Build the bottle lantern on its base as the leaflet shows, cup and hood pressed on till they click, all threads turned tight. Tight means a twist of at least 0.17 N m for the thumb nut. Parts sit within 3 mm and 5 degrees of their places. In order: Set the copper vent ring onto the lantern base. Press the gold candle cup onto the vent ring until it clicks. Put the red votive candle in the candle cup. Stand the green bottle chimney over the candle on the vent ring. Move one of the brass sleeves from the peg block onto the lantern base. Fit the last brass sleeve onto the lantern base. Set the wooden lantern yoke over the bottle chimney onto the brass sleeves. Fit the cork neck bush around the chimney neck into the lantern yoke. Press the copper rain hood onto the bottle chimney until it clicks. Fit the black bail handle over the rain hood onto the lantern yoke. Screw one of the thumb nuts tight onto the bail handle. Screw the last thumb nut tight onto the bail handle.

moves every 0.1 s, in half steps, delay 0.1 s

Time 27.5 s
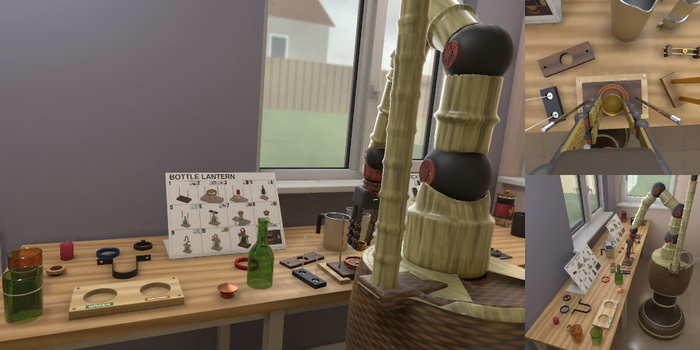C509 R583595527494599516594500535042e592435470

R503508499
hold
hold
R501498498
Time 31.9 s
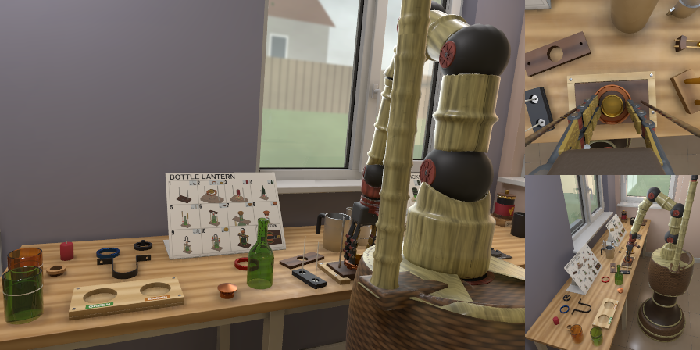C509 R583604528494598517594500535059e591441474

hold
hold
R501480498
R501460498
R500430500
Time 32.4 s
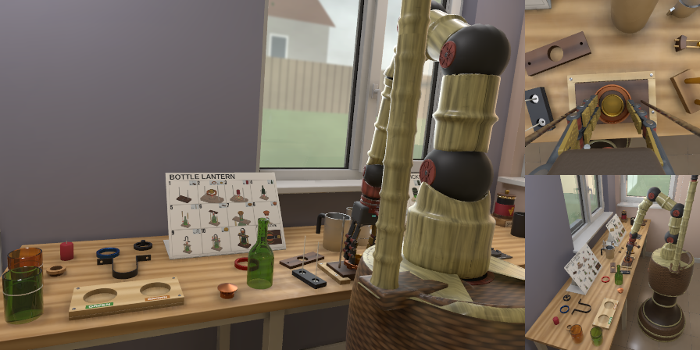C509 R583603527494598517594500535059e591440474

R501410498
R500392500
R502382501
R501376503
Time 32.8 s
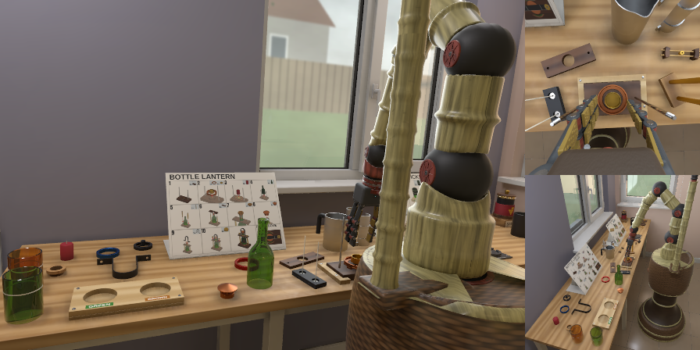C509 R583583527494598517594500535060e593426457

R501376503
R502382501
R502394501
R502418501
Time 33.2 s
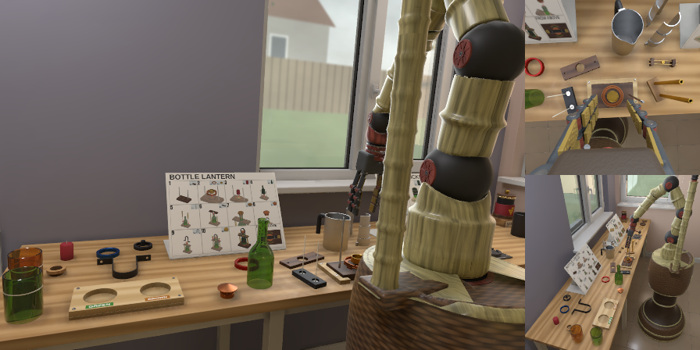C509 R583559527494598517594499535060e595418439

R501444503
R502472501
hold
hold
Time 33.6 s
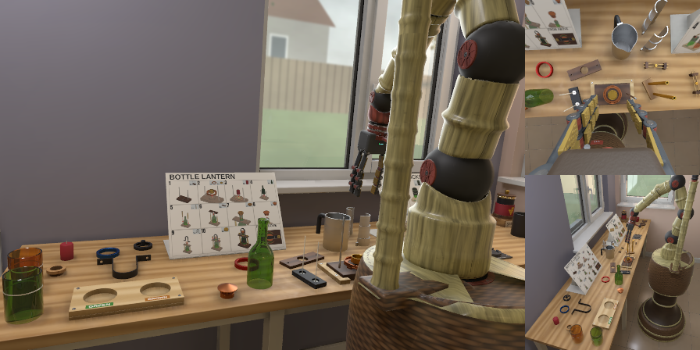C509 R583549527494598517594499535060e596417434

R501496498
R501496498 B500505500
B500514500
B501524500
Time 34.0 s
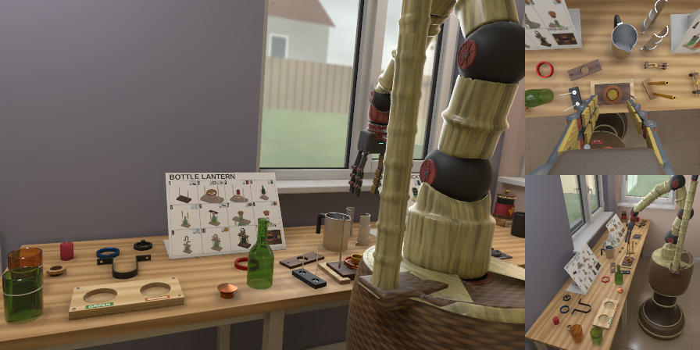C509 R583549527494598517594500535060e595417434

B501534500
B502543500
B502551500
R499498497500500500500 B502557500
